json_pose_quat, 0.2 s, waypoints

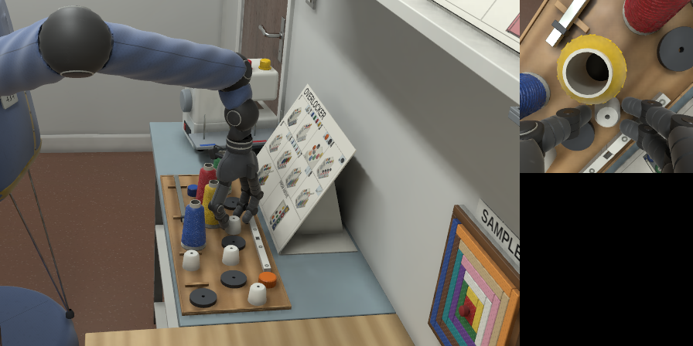R 745 -263 44, -1 0 -100, 65 76 -1, 36, tips 0 -30 176, 15 28 178, -15 28 178. Base. Camera 786 -1751 905, 1 90 -45, 100 3 8
{"arm": {"position": [0.745, -0.263, 0.044], "rotation": [0.003, -0.347, -0.938, 0.003], "gripper": 0.036, "thumb": [0.000, -0.030, 0.176], "index": [0.015, 0.028, 0.178], "middle": [-0.015, 0.028, 0.178]}, "base": [0.000, 0.000, 0.000]}

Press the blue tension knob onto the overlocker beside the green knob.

{"arm": {"position": [0.744, -0.262, 0.071], "rotation": [0.003, -0.339, -0.941, 0.003], "index": [0.015, 0.029, 0.178], "middle": [-0.015, 0.029, 0.178]}}
